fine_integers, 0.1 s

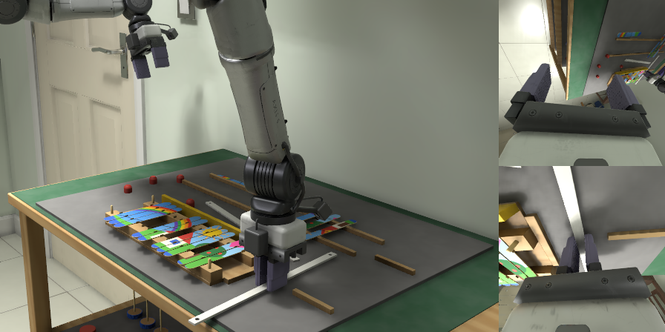R 162 -495 23, 0 0 -100, 36 -93 0, 14. L 223 330 235, 10 -38 -92, 22 -89 40, 94. Base. Camera -268 -1322 492, 41 87 -29, 91 -42 1
16185,-49463,2305,-30853,-5766,8,1360,22270,32963,23542,27148,3350,790,9400,0,0,0

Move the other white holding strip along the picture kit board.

16191,-49455,2051,-30867,-5749,13,1226,22268,32965,23543,27146,3350,791,9400,0,3,1
